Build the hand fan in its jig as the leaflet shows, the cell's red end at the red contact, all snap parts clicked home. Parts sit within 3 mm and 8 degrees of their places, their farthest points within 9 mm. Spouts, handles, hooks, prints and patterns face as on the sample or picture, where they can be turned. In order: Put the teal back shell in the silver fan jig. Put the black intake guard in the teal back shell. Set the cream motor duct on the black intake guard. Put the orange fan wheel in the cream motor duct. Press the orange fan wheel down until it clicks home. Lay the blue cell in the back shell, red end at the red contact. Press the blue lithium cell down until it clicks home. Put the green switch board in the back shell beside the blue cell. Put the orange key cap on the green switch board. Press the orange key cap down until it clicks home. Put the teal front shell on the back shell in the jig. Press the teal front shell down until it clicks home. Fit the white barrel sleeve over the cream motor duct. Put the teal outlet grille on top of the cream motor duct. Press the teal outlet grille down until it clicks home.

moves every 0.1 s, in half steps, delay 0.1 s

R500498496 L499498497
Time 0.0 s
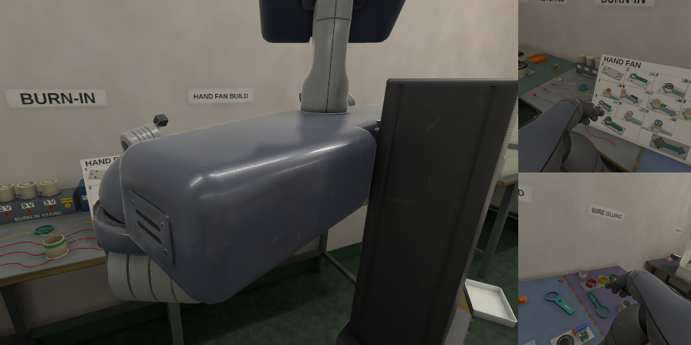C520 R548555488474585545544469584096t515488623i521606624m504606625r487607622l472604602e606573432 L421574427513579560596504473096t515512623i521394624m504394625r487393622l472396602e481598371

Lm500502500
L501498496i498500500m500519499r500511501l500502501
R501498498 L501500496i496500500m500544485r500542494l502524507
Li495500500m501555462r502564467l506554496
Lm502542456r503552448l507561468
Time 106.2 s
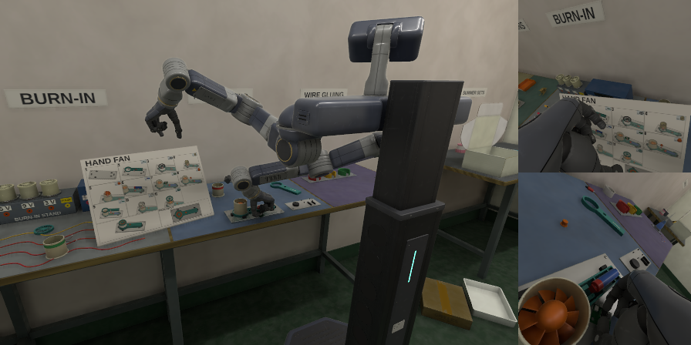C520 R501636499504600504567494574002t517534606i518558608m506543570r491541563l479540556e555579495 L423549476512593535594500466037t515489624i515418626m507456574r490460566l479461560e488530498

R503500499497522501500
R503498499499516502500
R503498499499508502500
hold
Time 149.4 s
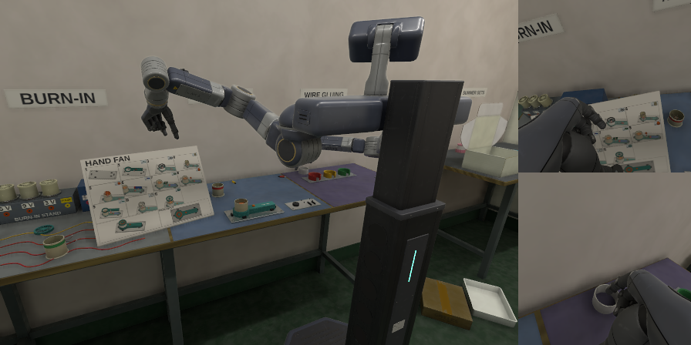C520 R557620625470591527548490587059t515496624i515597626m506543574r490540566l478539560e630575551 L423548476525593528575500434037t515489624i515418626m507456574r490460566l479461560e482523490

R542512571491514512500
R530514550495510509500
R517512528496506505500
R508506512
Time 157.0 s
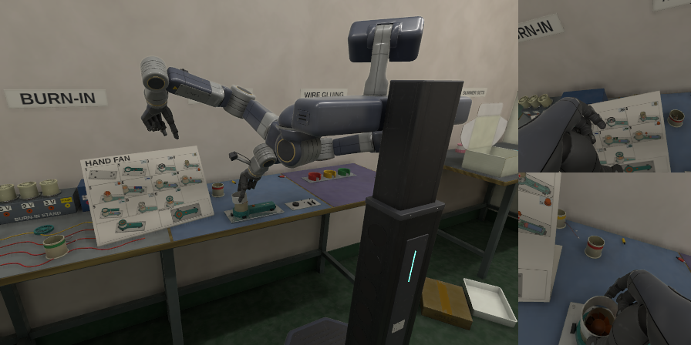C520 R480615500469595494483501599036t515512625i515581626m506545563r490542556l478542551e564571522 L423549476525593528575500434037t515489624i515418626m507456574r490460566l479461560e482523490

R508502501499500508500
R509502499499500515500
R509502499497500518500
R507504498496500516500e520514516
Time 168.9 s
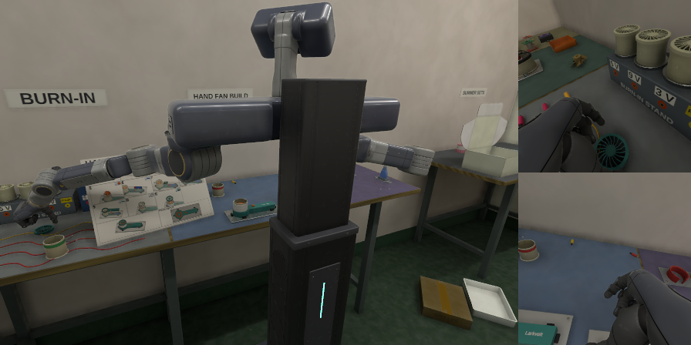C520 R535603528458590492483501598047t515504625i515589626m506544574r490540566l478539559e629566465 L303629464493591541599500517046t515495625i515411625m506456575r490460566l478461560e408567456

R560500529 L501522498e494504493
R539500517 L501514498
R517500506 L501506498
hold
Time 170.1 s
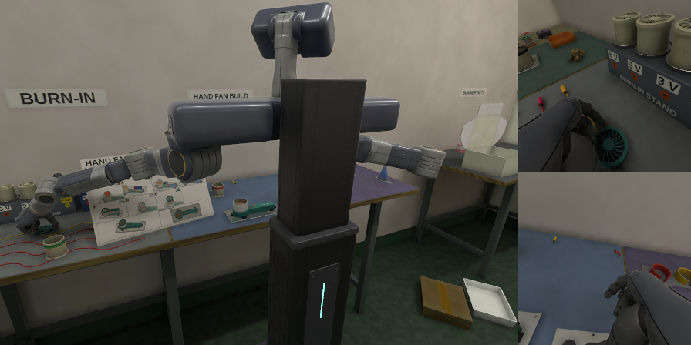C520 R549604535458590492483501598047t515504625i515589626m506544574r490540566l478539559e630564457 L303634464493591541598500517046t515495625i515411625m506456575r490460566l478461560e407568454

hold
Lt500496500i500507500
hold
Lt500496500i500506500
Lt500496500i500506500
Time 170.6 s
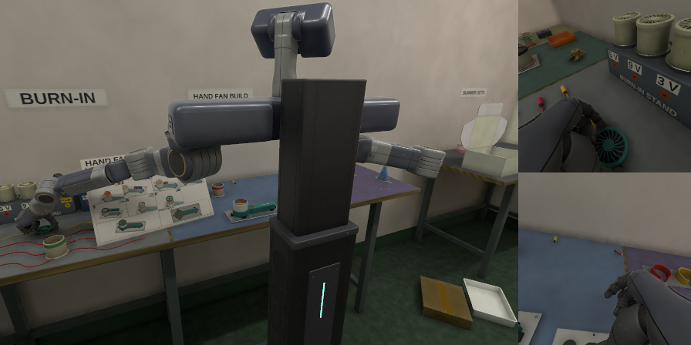C520 R548604535458590492483501598047t515504625i515589626m506544574r490540566l478539559e630564457 L303634464493591541598500517040t515492625i515417625m506456575r490460566l478461560e407568454

hold
Lt500501500i500501500
Lt500496500i500504500m500500499
Lt500491500i500508500m500500497r500500497l501500497
Lt501489499i501509499
Lt500489499i501510499m500500497r500500497
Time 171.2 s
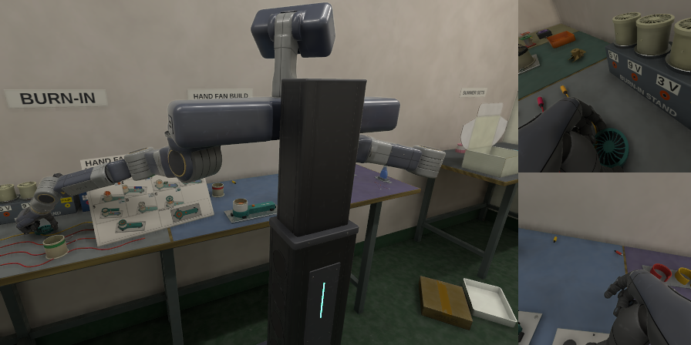C520 R549604535458590492483501598047t515504625i515589626m506544574r490540566l478539559e630564457 L303634464493591541598500517037t515491625i515420625m506456573r490460564l479461558e407568454

Lt500489499i501511499m500500497r500500497l501499497
Lm500500497r500500497
Lm500500497r500500497
Lm500500497r500500497l500500498
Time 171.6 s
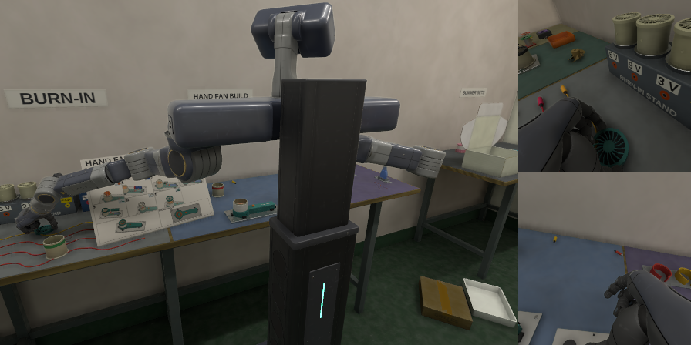C520 R549604535458590492483501598047t515504625i515589626m506544574r490540566l478539559e630564457 L303634464493591541598500517036t515490624i515420625m506456569r490460560l479460555e407568454

hold
L499500497m500500497r500499497l500500498e500510496
Le505524493
Lt501490500m500500497l500499499e507534492
Le507534492
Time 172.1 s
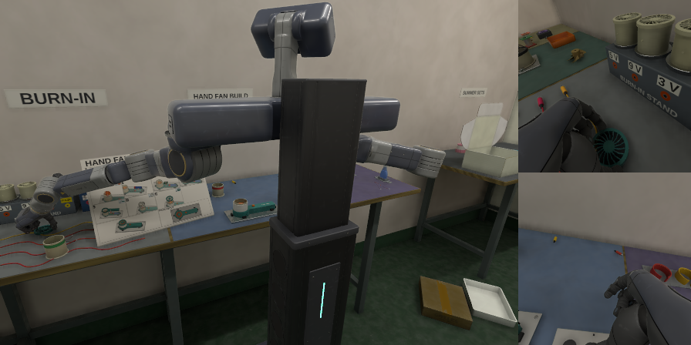C520 R548604535458590492482501598047t515504625i515589626m506544574r490540566l478539559e630564457 L303634464492591541598500518036t515490624i515420625m506456565r491459557l479460552e408571454

Lm500499498r499499499l500499499e508536490
Le508536486
Le506534483
Lt500489499r500498499l500499500e504532482
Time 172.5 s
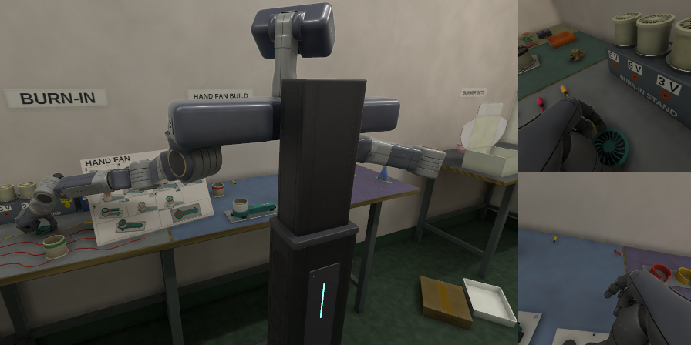C520 R549604535458590492483501598047t515504625i515589626m506544574r490540566l478539559e630564457 L303634464493591541598500517037t515490625i515421625m506455563r490459556l478459551e409579452

L501496498e502528484
L503486499e502518490
L507476494
L519468484503502499500
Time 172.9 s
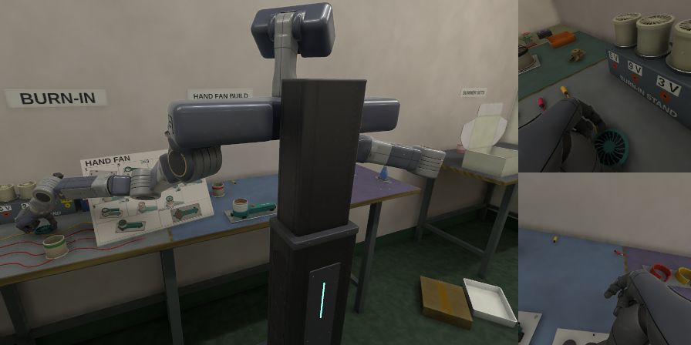C520 R548604535458590492483501598047t515504625i515589626m506544574r490540566l478539559e630564457 L303633464493591541598500517037t515490624i515421625m506455563r490457556l478458551e410584449

L537464469
L556458455501504498500
L569454447501504496500
L576452445503504497500
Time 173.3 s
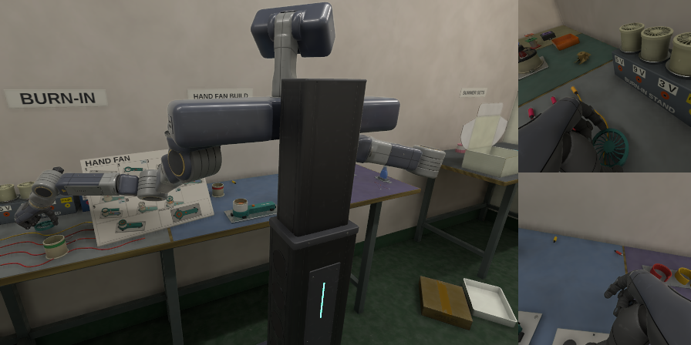C520 R548604535458590492483501598047t515504625i515589626m506544574r490540566l478539559e630564457 L311625458494591542599499516037t515490624i515421625m506455563r490457556l478458551e416587452

L582454447501506498500
L585456451499506497500
L587456456499506497500e532510516
L588458460e530508516
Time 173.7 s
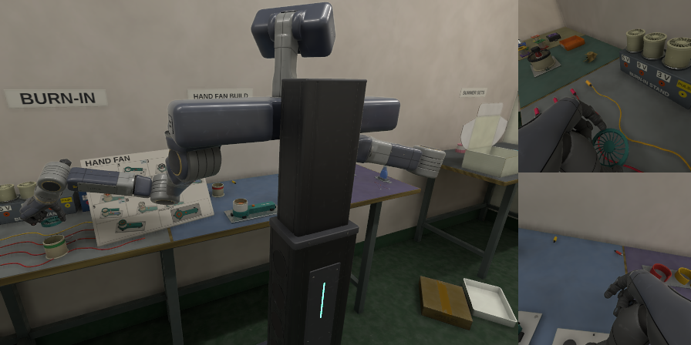C520 R549604535458590492483501598047t515504625i515589626m506544574r490540566l478539559e630564457 L331614446496590543599498512037t515490624i515421625m506455563r490457556l478458551e426592457

L590460465500506500500e532510512
L596462472498506499500e534510511
L598468483499504497500e542502520
L600474501499504497500e554504522
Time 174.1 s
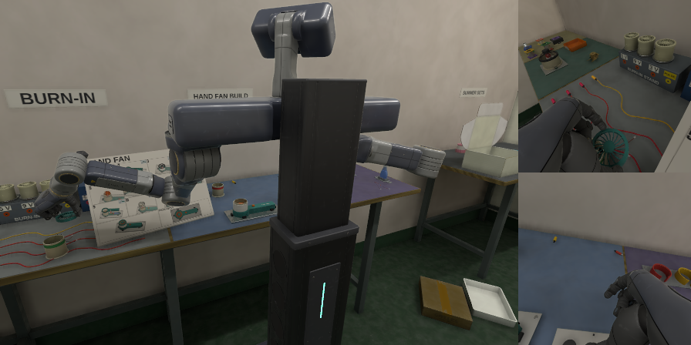C520 R549604535458590492483501598047t515504625i515589626m506544574r490540566l478539559e630564457 L348606441497591542600499509037t515490624i515421625m506455563r490457556l478458551e432594459

L600482518498506499500e568514517
L599492533496506499500e586522509
L598496541e597522502
L594500546499504497500e607522493
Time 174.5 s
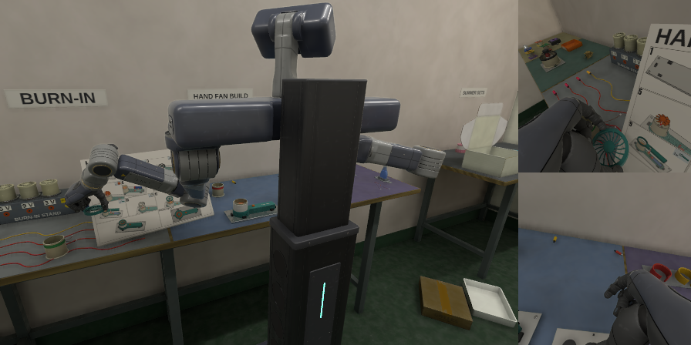C520 R549604535458590492483501598047t515504625i515589626m506544574r490540566l478539559e630564457 L370602445498591541600500506037t515490624i515421625m506455563r490457556l478458551e447597463

L592502550498506499500e612522480
L592504552
L590504551499504497500
L589504553496504499500
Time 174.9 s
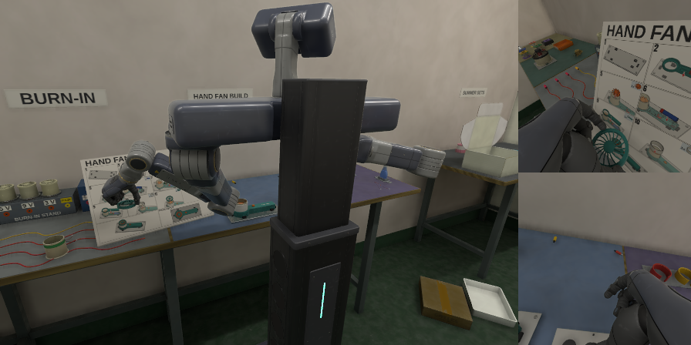C520 R549604535458590492483501598047t515504625i515589626m506544574r490540566l478539559e630564457 L393602457499592540600500503037t515490624i515421625m506455563r490457556l478458551e479603455

L589506553496504499500
L589506553498506499500
L590506551
L590508551500504500500e553512411
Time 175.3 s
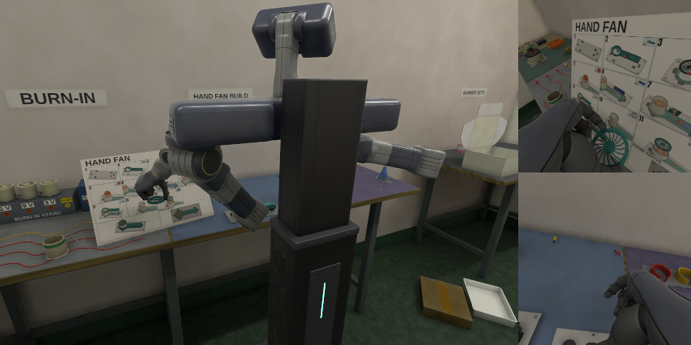C520 R549604535458590492483501598047t515504625i515589626m506544574r490540566l478539559e630564457 L410603468500593538600500500037t515490624i515421625m506455563r490457556l478458551e495606442

L590510551500506500500
L592512550498506499500
L593512548498504499500
L593512548500504500500
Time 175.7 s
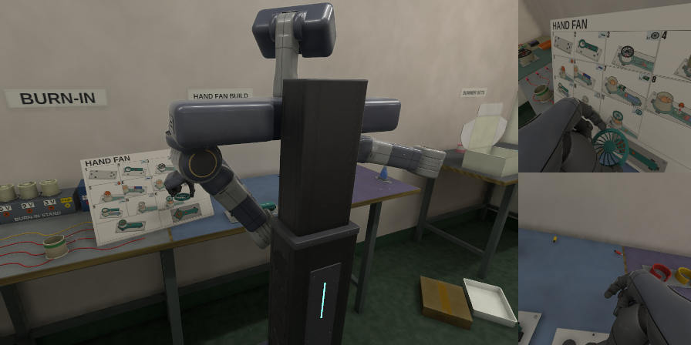C520 R549604535458590492482501598047t515504625i515589626m506544574r490540566l478539559e630564457 L430605480500593537600501497037t515490624i515421625m506455563r490457556l478458551e505608424

L591514547500504500500
L593514543498504499500
L593512542498504499500e503500486
L594512540498504499500e484512498
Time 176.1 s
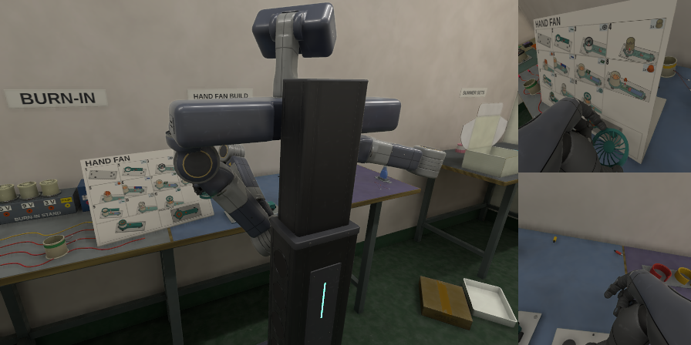C520 R549604535458590492483501598047t515504625i515589626m506544574r490540566l478539559e630564458 L454608492501593536600501494037t515490624i515421625m506455563r490457556l478458551e508608414

L592516534496502499500t502489500e490506505
L586518528496502499500e509492504
L575516522497502497500e521484501
L555512512497500497500
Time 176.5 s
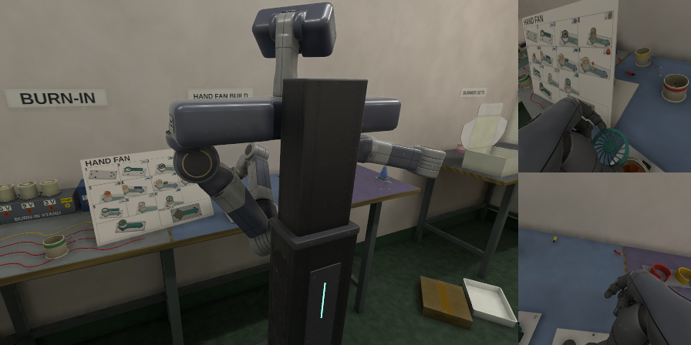C520 R549604535458590492483501598047t515504625i515589626m506544574r490540566l478539559e630564457 L471612499501594534600501493037t516490625i515421625m506455563r490457556l478458551e508608415

L532508506
L513504500
hold
Lt500489499
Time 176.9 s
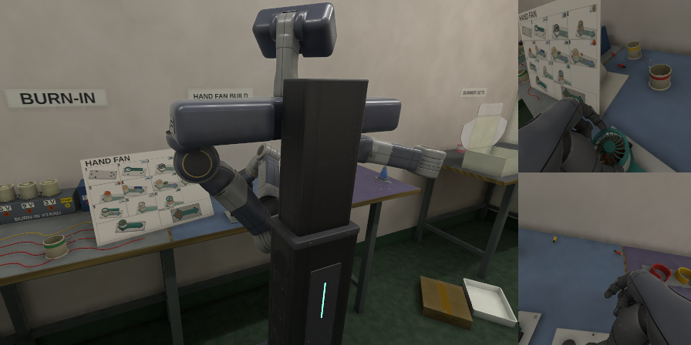C520 R549604535458590492483501598047t515504625i515589626m506544574r490540566l478539559e630564457 L480614501502595532600500493037t516490625i515421625m506455563r490457556l478458551e510606415

hold
hold
hold
L497500497
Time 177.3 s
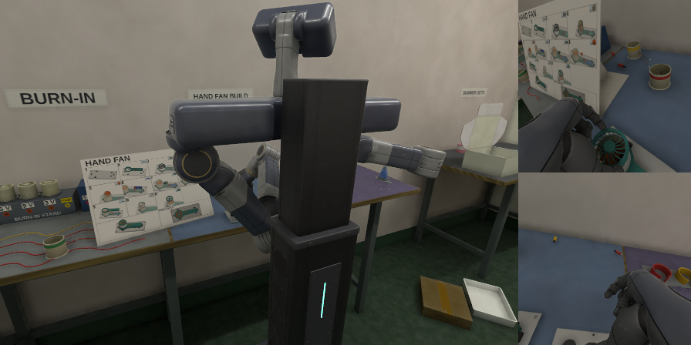C520 R549604535458590492482501598047t515504625i515589626m506544574r490540566l478539559e630564457 L480614501502595532600500493037t516490625i515421625m506455563r490457556l478458551e510606415

hold
hold
L497506497499500502500
L496512499
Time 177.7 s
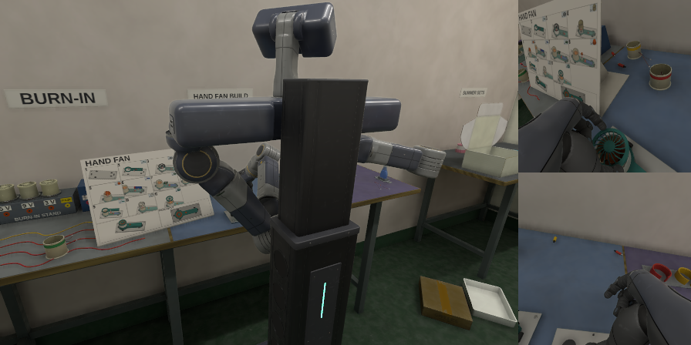C520 R549604535458590492483501598047t515504625i515589626m506544574r490540566l478539559e630564457 L480614501502595532600500493037t516490625i515421625m506455563r490457556l478458551e510606415

L498514499
L499514497
L500508496
L498502493t499490499
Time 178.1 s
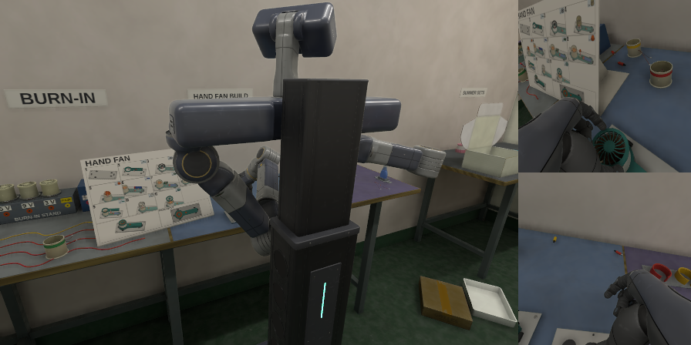C520 R549604535458590492483501598047t515504625i515589626m506544574r490540566l478539559e630564458 L479617501502595532600501493037t516490625i515421625m506455563r490457556l478458551e508608414

L499500491502500501500
L499500491
L498504493506500500500t500489499i501511499
L496508494511500498500e470522484
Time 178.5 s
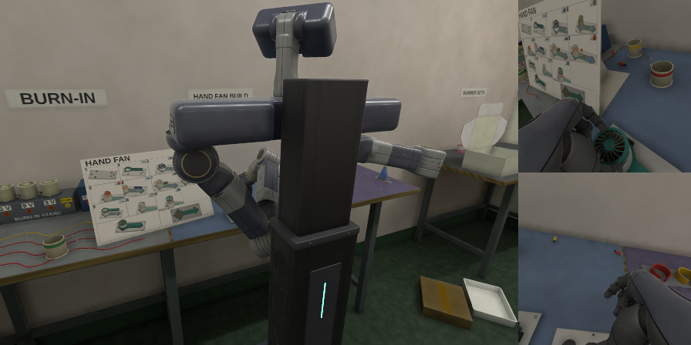C520 R549604535458590492483501598047t515504625i515589626m506544574r490540566l478539559e630564457 L479617500501594533600501493033t515487624i515424625m506455563r490457556l478458551e507608412

L498508495514500497500e460530483
L498508495513500499500e461526485
L498508499e476516495
Le491506507
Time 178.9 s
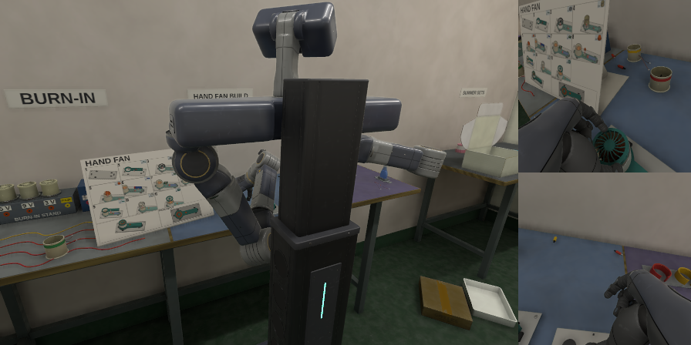C520 R549604535458590492483501598047t515504625i515589626m506544574r490540566l478539559e630564457 L479617499501590543600502493032t515487624i516425625m506455563r490457556l478458551e499614409

L497506501496500499500
hold
hold
hold
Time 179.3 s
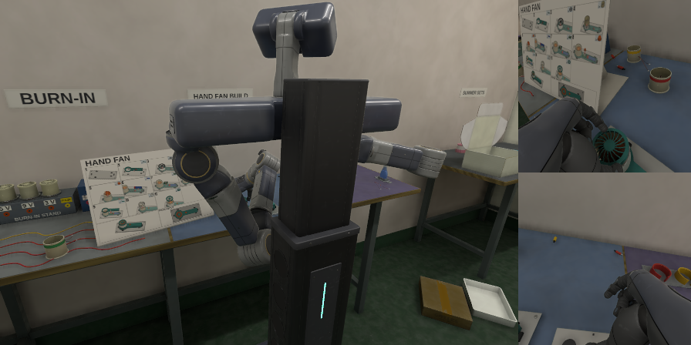C520 R549604535458590492483501598047t515504625i515589626m506544574r490540566l478539559e630564457 L479617500501591542600502493032t515487624i516425625m506455563r490457556l478458551e500614410

L498502499e492504505
L498496499e490506509
L498494499500500500500e492504510
L497492497e495504507
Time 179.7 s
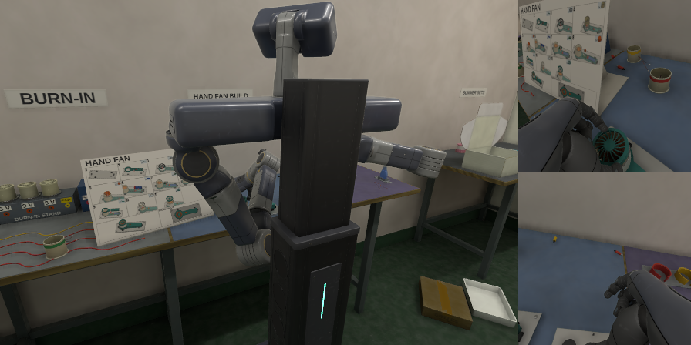C520 R549604535458590492483501598047t515504625i515589626m506544574r490540566l478539559e630564457 L479617500502591542600502493032t515487624i516424625m506455563r490457556l478458551e498614411

L500492496e498502506
Lt501490499i501511498
hold
hold
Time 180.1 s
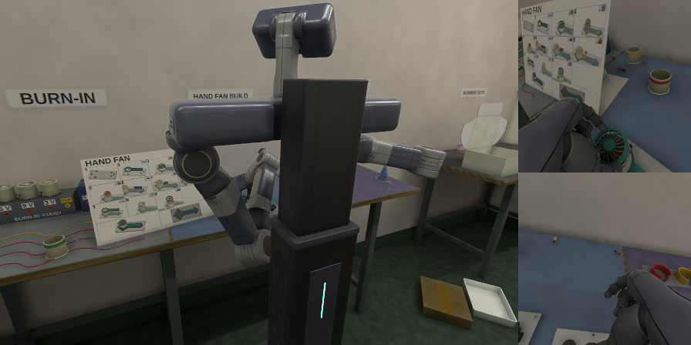C520 R549604535458590492483501598047t515504625i515589626m506544574r490540566l478539559e630564458 L479616499501591542600502493032t515487624i515424625m506455563r490457556l478458551e498615412

L500500500497500501500
L499500502495500502500
L501498503490500503500
L503498503488500504500
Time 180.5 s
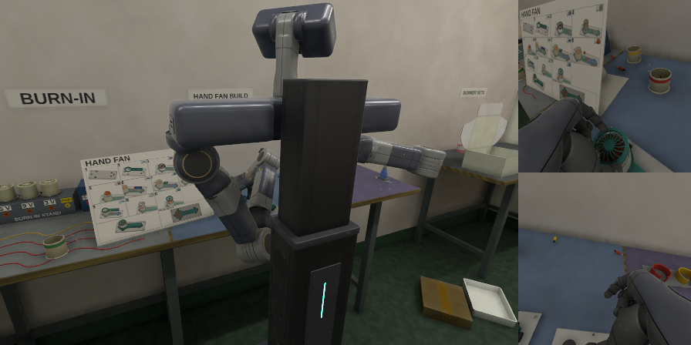C520 R549604535458590492483501598047t515504625i515589626m506544574r490540566l478539559e630564458 L479616500500593538600503492032t515487624i515424625m506455563r490457556l478458551e500614414

L503498503488500504500
L502500501492502504500
L500506500
L499510497500500500500
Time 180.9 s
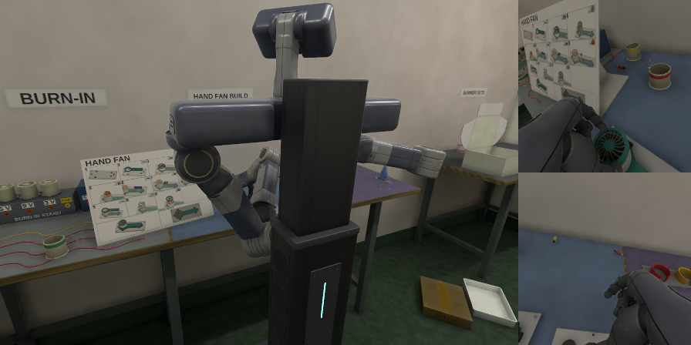C520 R549604535458590492483501598047t515504625i515589626m506544574r490540566l478539559e630564458 L480616501498595532600505491032t515487624i515424625m506455563r490457556l478458551e502612416

L498508495
L498504493
L498504493
L498504493
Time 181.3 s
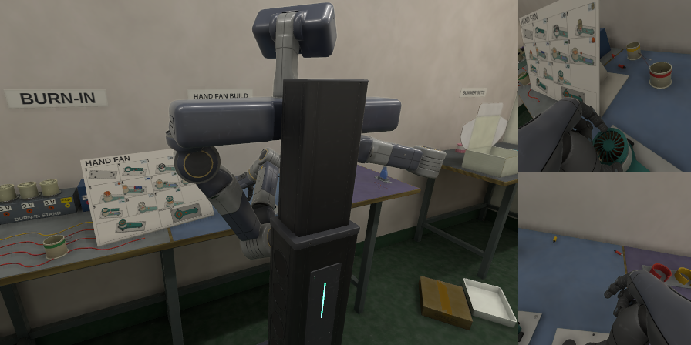C520 R549604535458590492483501598047t515504625i515589626m506544574r490540566l478539559e630564458 L480617500498595532600505492032t515487624i516424625m506455563r490457556l478458551e501613415

L498504493507500498500
L498506493513500499500
L498508493514500497500
L498508493514500497500
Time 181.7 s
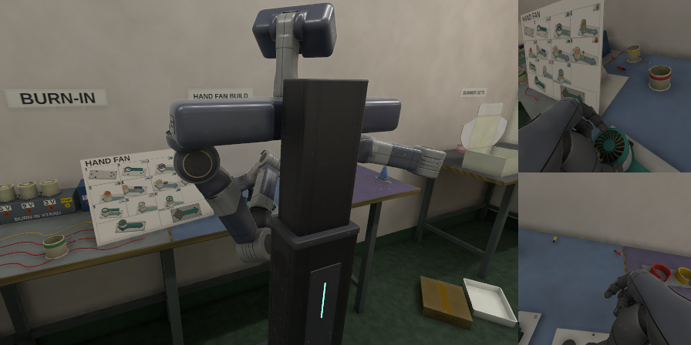C520 R549604535458590492483501598047t515504625i515589626m506544574r490540566l478539559e630564458 L480617500498592539599506492032t516487624i516425625m506455563r490457556l478458551e498614413

L499508497e475512497
L498506499498500499500e488504510
L498506499e496500509
hold
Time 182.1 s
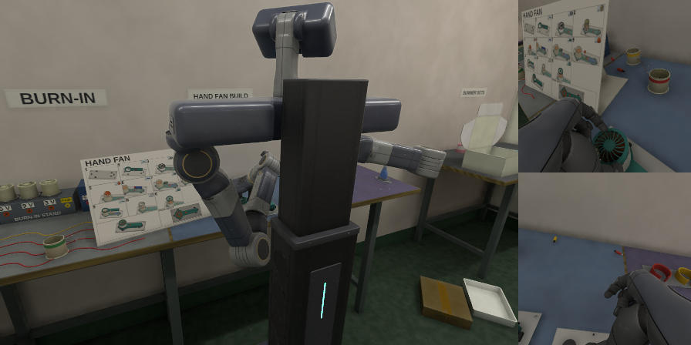C520 R549604535458590492482501598047t515504625i515589626m506544574r490540566l478539559e630564458 L480617500498591542600506492032t516487624i516425625m506455563r490457556l478458551e494617412

L498506499
hold
hold
L499500497
L499496497
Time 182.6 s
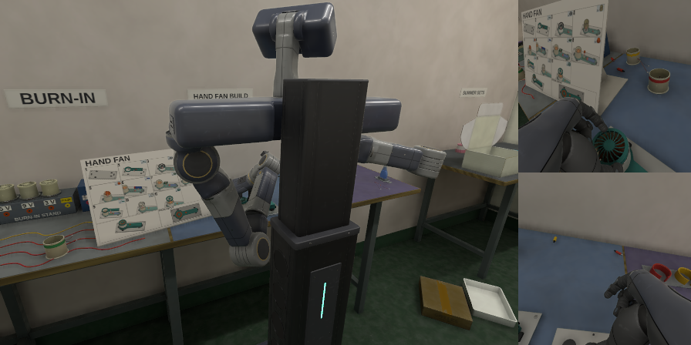C520 R549604535458590492483501598047t515504625i515589626m506544574r490540566l478539559e630564458 L480617500498591542600506492032t516487624i516425625m506455563r490457556l478458551e494617412

L498494499500500500500
L499490497
hold
L499496497
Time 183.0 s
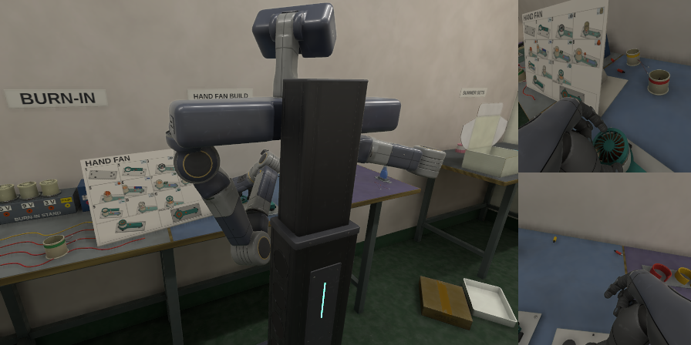C520 R549604535458590492483501598047t515504625i515589626m506544574r490540566l478539559e630564458 L480616500498591542599506492032t516487624i516425625m506455563r490457556l478458551e495616413

hold
Lt499490499
hold
L500498500495500502500
L501498503490500505500
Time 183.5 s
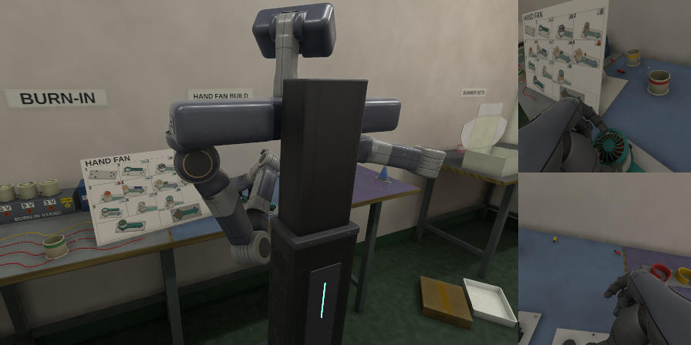C520 R549604535458590492483501598047t515504625i515589626m506544574r490540566l478539559e630564458 L480616500498591541599506492032t515487624i516425625m506455563r490457556l478458551e496616413

L502496505485500507500
L502496505479500509500
L502496505482502508500
L501500503488502504500
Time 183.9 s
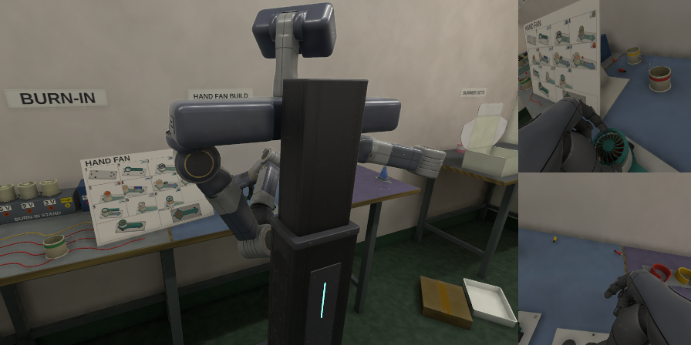C520 R549604535458590492483501598047t515504625i515589626m506544574r490540566l478539559e630564457 L480615501494595531599510491032t514487624i516424625m506455563r490457556l478458551e500613417

L498506499495500502500
L499510497
L500508496
L498502493
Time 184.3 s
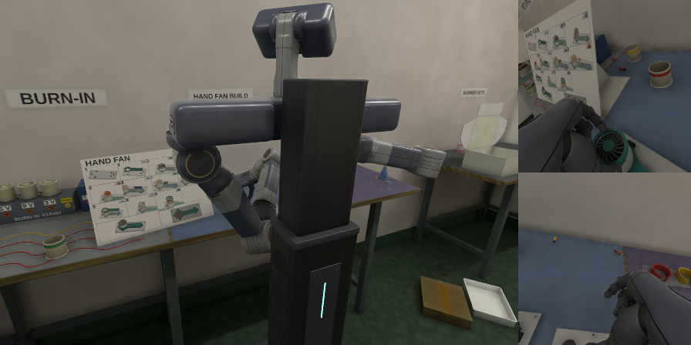C520 R549604535458590492483501598047t515504625i515589626m506544574r490540566l478539559e630564457 L480617501491596525599512490032t514487624i516424625m506455563r490457556l478458551e501612419

L498500493
L498502493
L498502493507500498500t502490499
L498502493513500499500
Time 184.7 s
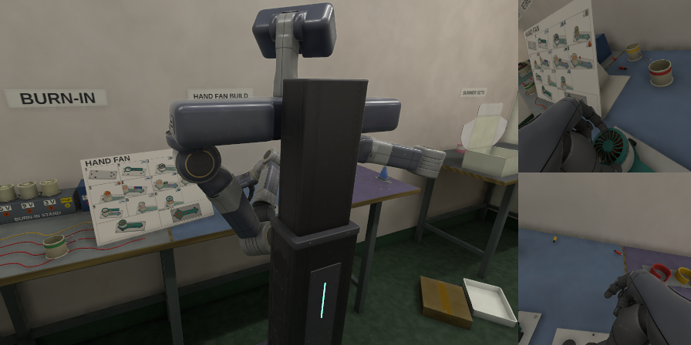C520 R549604535458590492483501598047t515504625i515589626m506544574r490540566l478539559e630564457 L480617500491596526599512490032t514487624i516425625m506455563r490457556l478458551e500613418

L498504493516500497500
L498504493514500497500
L499504497
L499504502500500500500t499490499
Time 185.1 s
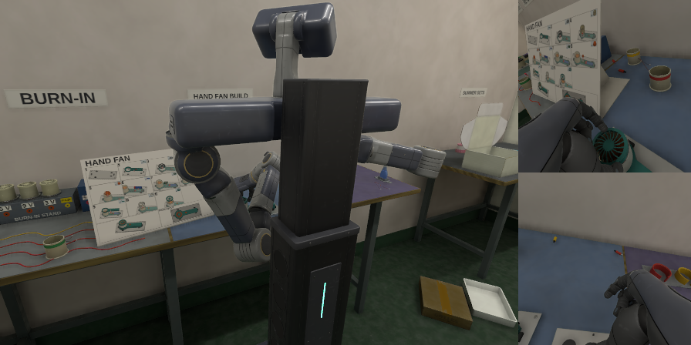C520 R549604535458590492483501598047t515504625i515589626m506544574r490540566l478539559e630564457 L480617500493593536599511491032t516487624i516424625m506455563r490457556l478458551e496616414

hold
L498504499498500499500
hold
hold
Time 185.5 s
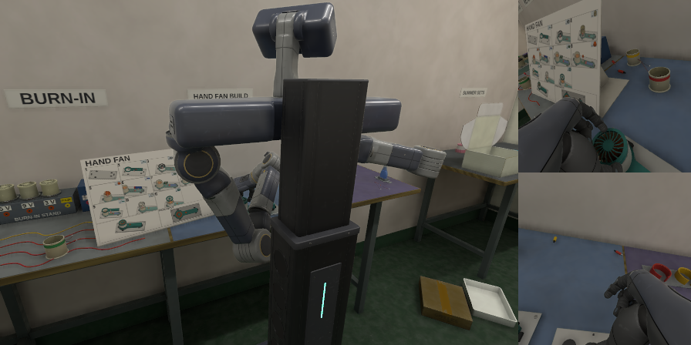C520 R549604535458590492483501598047t515504625i515589626m506544574r490540566l478539559e630564458 L480618500492593536599512491032t515487624i516424625m506455563r490457556l478458551e496616414

L498498499
L499494497
L501490498
L501488498502500501500
L499490497
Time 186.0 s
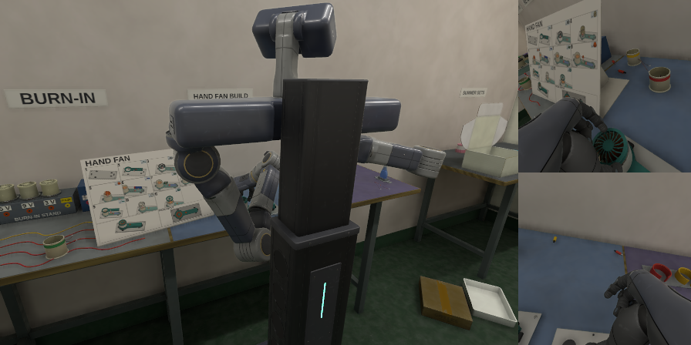C520 R549604535458590492483501598047t515504625i515589626m506544574r490540566l478539559e630564458 L480617500493593535599511491032t515487624i516424625m506455563r490457556l478458551e497615415

hold
hold
L501500498
hold
L500500500497500501500
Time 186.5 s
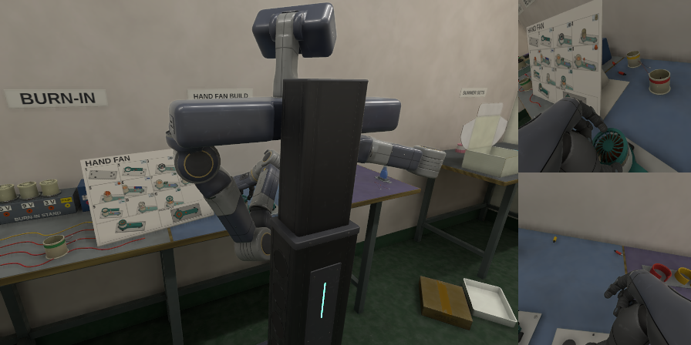C520 R549604535458590492483501598047t515504625i515589626m506544574r490540566l478539559e630564458 L480616500492593536599512491032t515487624i516424625m506455563r490457556l478458551e497615415

L499498502493500502500
L499498502489500502500
L500498504486500503500
L500500504486500503500
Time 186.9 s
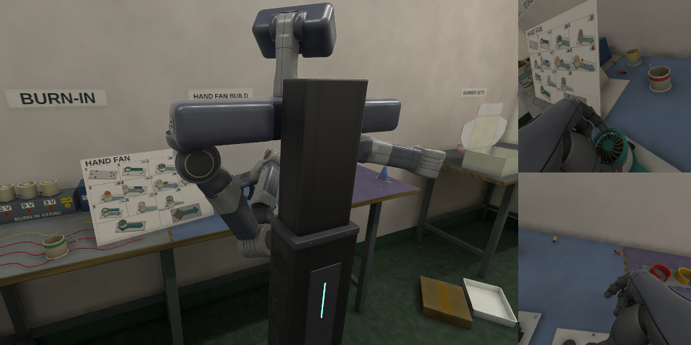C520 R549604535458590492483501598047t515504625i515589626m506544574r490540566l478539559e630564457 L480615501491595530599513490032t515487624i516424625m506455563r490457556l478458551e499613417

L499502502490500503500
L498506499
L499510497
L498508495
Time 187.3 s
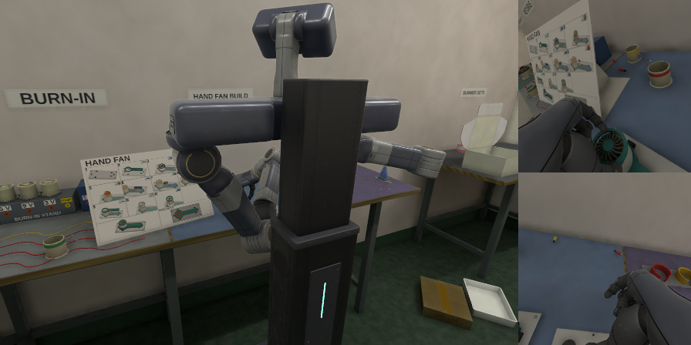C520 R549604535458590492483501598047t515504625i515589626m506544574r490540566l478539559e630564457 L480617501489596524598513489032t515487624i516424625m506455563r490457556l478458551e501612420

L498502493
L498502493
L498502493
L498500493504500500500
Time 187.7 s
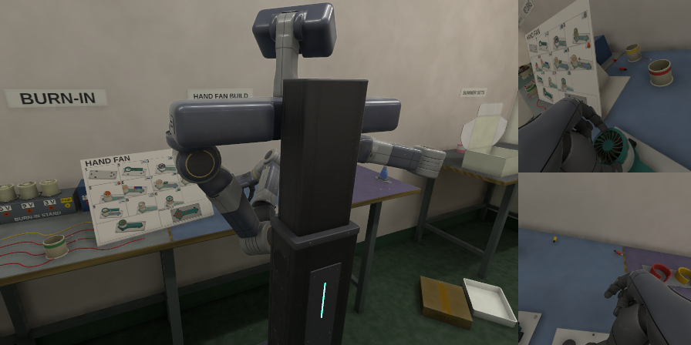C520 R549604535458590492482501598047t515504625i515589626m506544574r490540566l478539559e630564457 L480617501489596524598514489032t515487624i516424625m506455563r490457556l478458551e500612419

L498502493511500498500
L498504493516500497500
L498504493516500497500
L499504497507500498500e496504488
